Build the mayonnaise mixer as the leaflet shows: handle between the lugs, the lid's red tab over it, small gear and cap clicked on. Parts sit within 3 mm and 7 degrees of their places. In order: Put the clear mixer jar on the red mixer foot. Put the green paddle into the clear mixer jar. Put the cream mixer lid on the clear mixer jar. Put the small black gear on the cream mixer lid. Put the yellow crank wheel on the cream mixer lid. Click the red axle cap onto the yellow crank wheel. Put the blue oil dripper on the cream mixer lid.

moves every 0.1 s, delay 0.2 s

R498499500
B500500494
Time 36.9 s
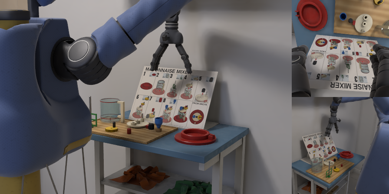C511 R529554718500600500414500551152t500408677i515590678m485590678e560446614

B500500479
R499498498 B500500462
B500500452
B500500451
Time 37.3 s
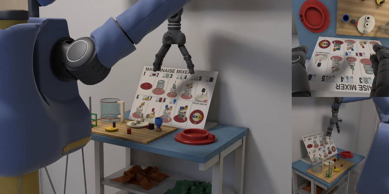C511 R535554710500600500417500556152t500408677i515590678m485590678e559446604

B500500459
R498499502 B500500477
hold
hold
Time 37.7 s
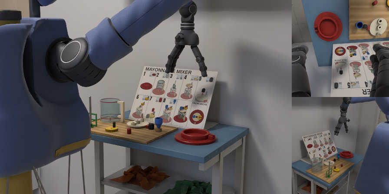C511 R545554692500600500424500565152t500408677i515590678m485590678e557446585

hold
hold
R487503505500497500500t500505500i500495500m500495500
R474508514500494500500t500512500i500488500m500488500
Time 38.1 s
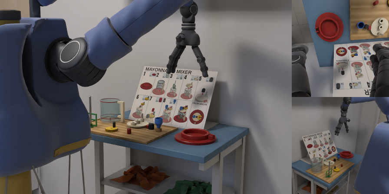C511 R546554692500600500425500566152t500408677i515590678m485590678e557446585

R464512522500492500500t500511500i500489500m500489500e498498529
R457514525500490500500t500510499i500490499m500490499e496497534
R454515525500489500500i500497499m500497499e496499537
R454515526501489500500t500499500i500497500m500497500e496501538
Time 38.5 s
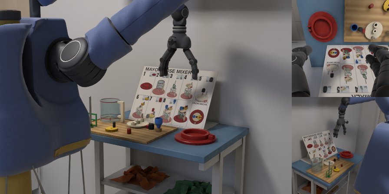C511 R532559701500600499417501556133t500421677i515577678m485577678e556444597

R454516526501489500500t500499500e495501539
R454515526501489501500t500502500e493502541
R454515526501490501500t500505501i500495501m500495501e492503541
R454515526501490501500t500502500i500499500m500499500e490504542
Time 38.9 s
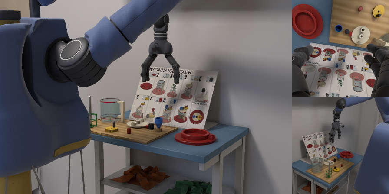C511 R510567713501600499408501540127t500424677i515574678m485574678e551443616

R454516526501489501500t500505501i500496501m500496501e488505544
R455516525501489501500t500499499i500502499m500502499e486506544
R454515526501489500500e484507544
R454515526501489500500e482508544
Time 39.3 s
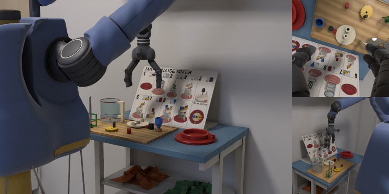C511 R493574723500600499404501527122t500427677i515571679m485571679e544444637

R454515526501489501500i500501500m500501500e480508544
R454516526501489501500e478509543
R455516526501489500500e476510543
R456515525501490500500e475511541
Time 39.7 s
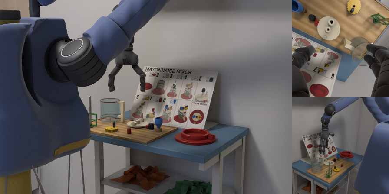C511 R471582736501600500400501508127t500425676i515574678m485574678e534446657

R463512521501491501500e479509533
R472509515500493501500e484508524
R485504508
hold
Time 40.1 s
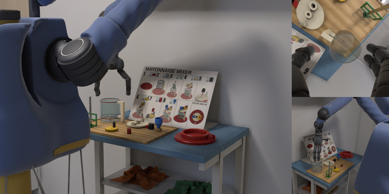C511 R456587744500600499400500496126t500425676i515574678m485574678e523449672

hold
R499499499501500500500
hold
hold
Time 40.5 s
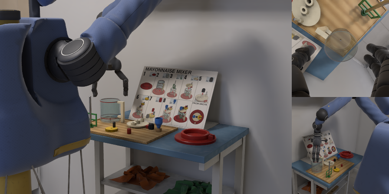C511 R456587744500600500400500496126t500425676i515574678m485574678e523450673

hold
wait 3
R498498500
hold
hold
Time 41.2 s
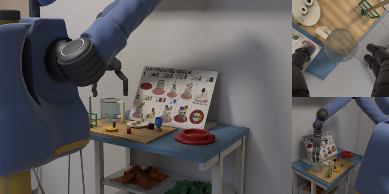C511 R456587744500600500400500496126t500425676i515574678m485574678e523450672

hold
R498507500
R498514501t500505500i500496500m500496500
R498518502t500512500i500488500m500488500
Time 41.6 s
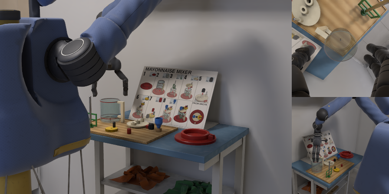C511 R456588744500600500400500496126t500425676i515574678m485574678e523450673

R498518501t500507502i500496501m500496501
R498516500t500499500i500498500m500498500e499509509
R499511499t500498500i500496500m500496500e498506506
R499505500t500500499i500497499m500497499e500505504
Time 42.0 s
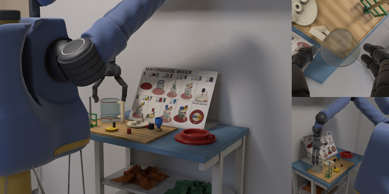C511 R456596745500600500400500496113t500432677i515567679m485567679e523455677

Rt500504500i500496500m500496500e501504502
R499499500i500499500m500499500
Rt500509501i500493501m500493501
Rt500502500i500497500m500497500
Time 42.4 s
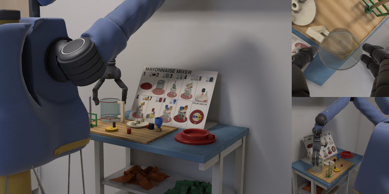C511 R456598745500600500400500496106t500434677i515563678m485563678e523456678

Rt500508500i500490500m500490500
Rt500508499i500491499m500491499
Rt500509500i500501500m500496500
Rt500506500i500495500m500495500
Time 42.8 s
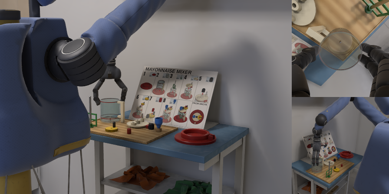C511 R456598745500600500400500496094t500440677i515557678m485556678e523456678

Rt500515500i500486500m500487500
Rt500523498i500478498m500479498
Rt500524498i500480498
Rt500528497i500478498m500478498
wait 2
R499489500
R500477499
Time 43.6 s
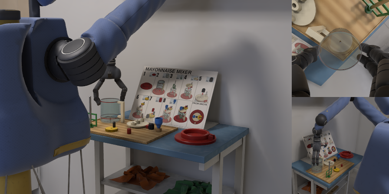C511 R456598745500600500400500496091t500441677i515555678m485555678e523456678

R507468493
R515466486
R527470480e516482464
R535477474e520485460
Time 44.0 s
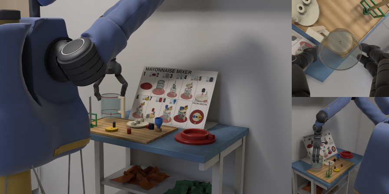C511 R459586742500600501400500496091t500441677i515555678m485555678e526449669

R539483471e524491459
R540487470e525495459
R540489470e524496458
R540492470499500499500e523498459
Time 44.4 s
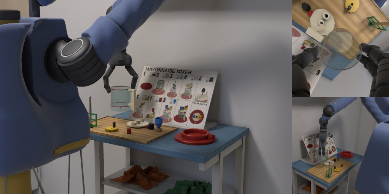C511 R474579732500600501400500496091t500441677i515555678m485555678e537444650

R540493470e522500459
R540494470e521502457
R540495470e520503457
R541496470e519504457
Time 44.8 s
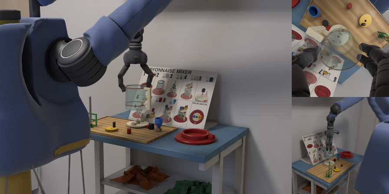C511 R495576717500600501400500496091t500441677i515555678m485555678e547443630

R540497470e518506457
R540498469e517507457
R541499470e518511457
R541500470e525525458
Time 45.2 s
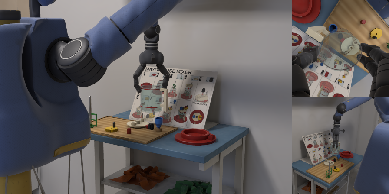C511 R511576705500600500400500496091t500441677i515555678m485555678e555446610

R541502470e525529457
R541504470e517521459
R540505470e511516461
R539506471e510517462
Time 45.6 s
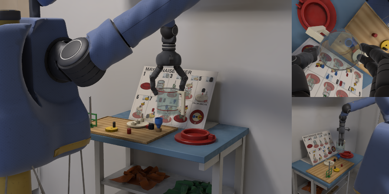C511 R530577692500600501400500496091t500441677i515555678m485555678e564455591

R539510472e510519464
R538514473e509520468
R528518479e508518479
R516518488e507515489
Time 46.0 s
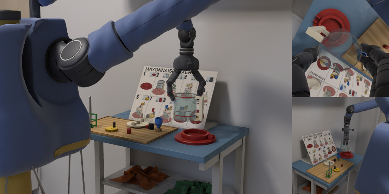C511 R547581679500600500400500496091t500441677i515555678m485555678e568463575

R506511496e505509496
Re502504499
hold
hold
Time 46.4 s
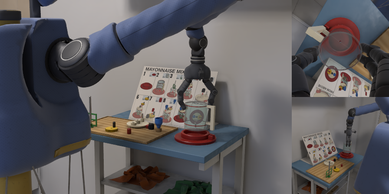C511 R554588674500600500400500496091t500441677i515555678m485555678e570467572

hold
R499498500
R499501501
R498507501
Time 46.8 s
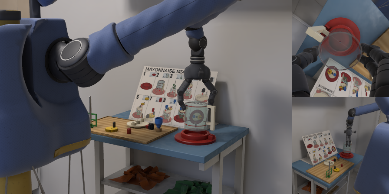C511 R554588674501600500400501496091t500441677i515555678m485555678e570467572

R498512501500499499500
R498514501e511520501
R498513501e513525499
R499513500e509518499
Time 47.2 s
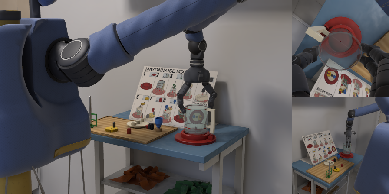C511 R554593675501600500400501495091t500441677i515555678m485555678e572471574

R499509499e504509499
R498502500501500500500e501504498
hold
hold
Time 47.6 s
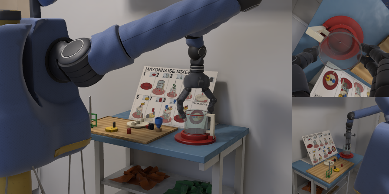C511 R554597675501600500400501495091t500441677i515555678m485555678e574475574

hold
R499500499t500514499i500489499m500489499
Rt500499500i500499500m500499500
Rt500499500i500501500m500501500
R499499500t500498500i500503500m500503500
Rt500497500i500504500m500504500
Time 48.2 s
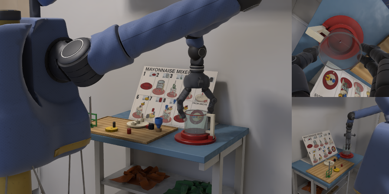C511 R554597675501600501400501495097t500438677i515558678m485557678e574475574

Rt500493500i500509500m500509500
R498499500t500493500i500509500m500509500
Rt500496500i500506500m500506500
hold
hold
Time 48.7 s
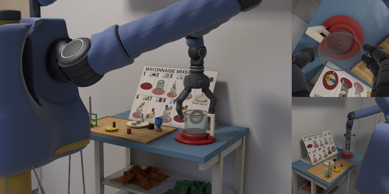C511 R554597675501600501400501495112t500432677i515566678m485566678e574475574

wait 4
R499487500
R497476500t500506500i500496500m500496500
R489468503t500513500i500488500m500488500
R479466507499501500500t500512500i500488500m500488500e492482506
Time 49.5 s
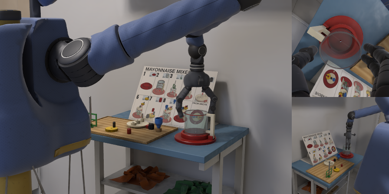C511 R553591675501600501400501495106t500435677i515564678m485564678e573474572

R466471512499502501500i500488500m500488500e491479516
R456479516499502501500t500504500i500488500m500488500e492481523
R452485518499502501500t500503500i500488500m500488500e493484528
R451488518499502501500t500506500i500488500m500488500e493485530
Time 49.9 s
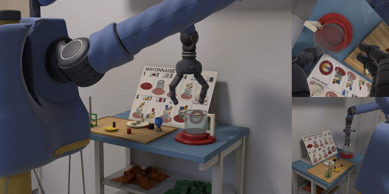C511 R538580681501600500400501498080t500446677i515548678m485548678e569465579

R450490517500502502500t500511500i500488500m500488500e493487531
R449492518500502502500t500512500i500488500m500488500e493488533
R449494518500502502500t500512500i500488500m500488500e491490536
R448496518500502502500t500512500i500488500m500488500e489491537
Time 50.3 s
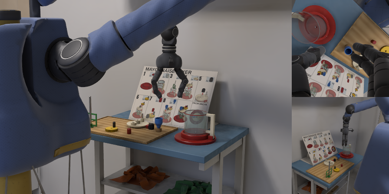C511 R517576688500600499400500501054t500457677i515534678m485533678e565457594

R449496519500502502500t500512500i500495500m500495500e489492537
R449496519500502502500t500513500i500494500m500495500e489493538
R449497518500502502500t500503499i500496499m500496499e488494539
R449499518500502502500t500509497i500489497m500489497e486495540
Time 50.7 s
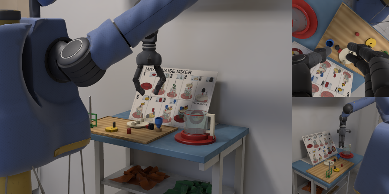C511 R495575696499600499400499504030t500472677i515524678m485525678e558451612

R449500518500502502500t500503499i500498499m500498499e484497540
R448499519500502502500t500510498i500495499m500495499e483498541
R449499519500502502500t500499502i500504502m500504502e481499542
R449501519500502502500t500501500i500499500m500499500e480500541
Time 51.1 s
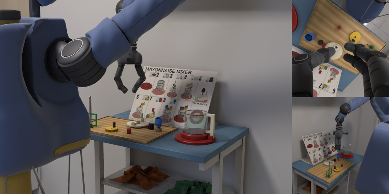C511 R473575704497600498400498507017t500479675i515518677m485518677e549447632

R449502519500502502500t500497501i500504501m500504501e478501541
R449502519500503502500t500498501e477502541
R449503519e476503541
R451505517500502502500e475505539
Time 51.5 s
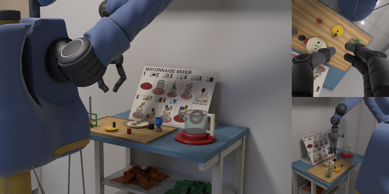C511 R451576712496600498401496511023t500476676i515522678m485522678e538446651

R459506514
R471506510501501501500
R485504506501501501500
hold
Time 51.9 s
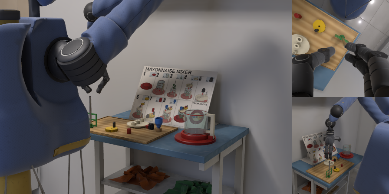C511 R437579717495600498401495513024t500476677i515522678m485522678e527447666

R498499500
hold
hold
hold
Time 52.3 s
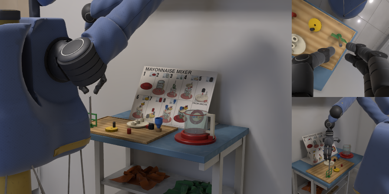C511 R436579718494600498401494513024t500476677i515522678m485522678e527448667

hold
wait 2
R499507500
R499514501t500505500i500496500m500496500
R499518501
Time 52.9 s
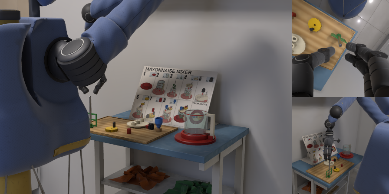C511 R436579718494600498401494513024t500476677i515522678m485522678e527449668

R499517500t500501500i500499500m500499500
R498515499t500504498i500497499m500497499e501509508
R498511500t500501500i500498500m500498500e500506506
R499506500t500505498i500497499m500497499
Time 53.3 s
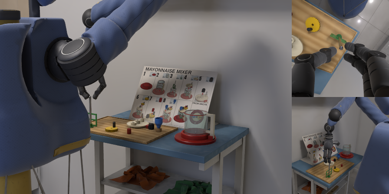C511 R436587718494600498401494513018t500479677i515520678m485520678e527453672

Rt500509497i500494498m500494498
Rt500512495i500491497m500491497
Rt500498502i500500501m500500501
Rt500493503i500504502m500500502
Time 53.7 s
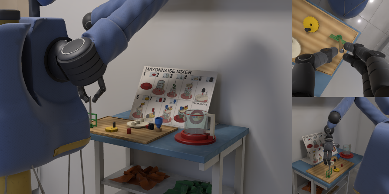C511 R436590718494600498401494513002t500489673i515514676m485513676e527454673

Rm500500503
Ri500503501m500497501
Rm500495500
Rm500494499
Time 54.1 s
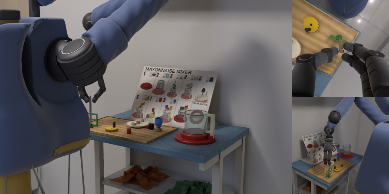C511 R436590718494600498401494513010t500482676i515517678m485513678e527454673

Rt500504499i500496499m500497499
Rt500502500i500496500m500497500
Rt500504500i500495500
Rt500503501i500496501
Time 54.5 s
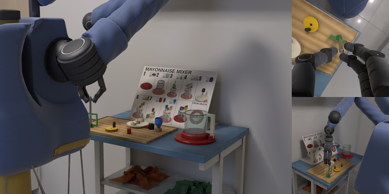C511 R436590718494600498401494513006t500484676i515516678m485508678e527454673

Rt500504501i500495500
Rt500504500i500498500
Rt500503498i500496498m500497499
Rt500508496i500492496m500493497
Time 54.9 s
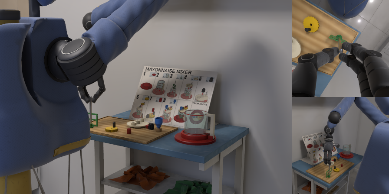C511 R436590718494600498401494513000t500487677i515512679m485506678e527454673

Rt500512493i500488494m500490495
Rt500512494
Rt500512495i500488496m500493497
hold
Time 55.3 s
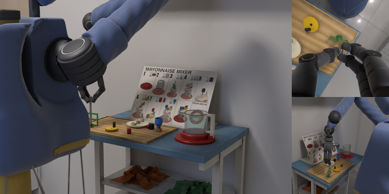C511 R436590718494600498401494513000t500489675i515512678m485501676e527454673

hold
Ri500487495
hold
R498497500
R498488500
R501479499
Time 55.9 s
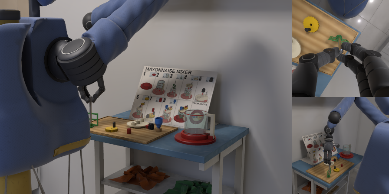C511 R436589718494600498401494513000t500489676i515511678m485501676e527454673

R513475494500501500500
R528476489500502500500e521488463
R539479486500503500500e527490456
R544481484499503500500e529494454
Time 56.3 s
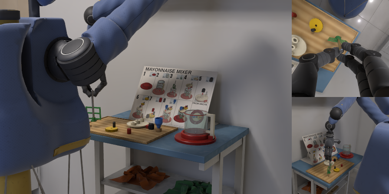C511 R442580716494600499401494515000t500489676i515512678m485501676e532449662

R545483484499502500500e529497453
R545485484500502499500e526499452
R546486483500503499500e524501452
R546486483499503499500e522501452
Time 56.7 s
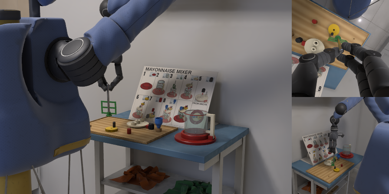C511 R463573709493600499402493518000t500489676i515512678m485501676e545447641

R546486483499503499500e520501453
R546486483500503499500e518503453
R547486484500503499500e516504453
R547487484499503499500e514506456
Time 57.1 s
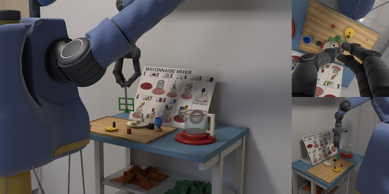C511 R484567701493600499403493523000t500489676i515512678m485501676e554448619

R547488484499503499500e512506458
R546488484500502498500e510506459
R547488483500502498500e508507460
R547489483499503499500e507508462
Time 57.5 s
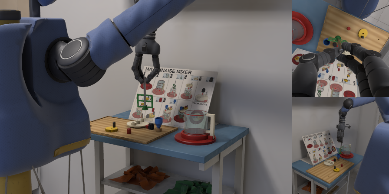C511 R507562693493600500404493527000t500489676i515512678m485501676e560450599

R547489483499503499500e506508465
R548490484500503498500e505508467
R548491484500503498500e503506469
R548491483499503498500e495496471
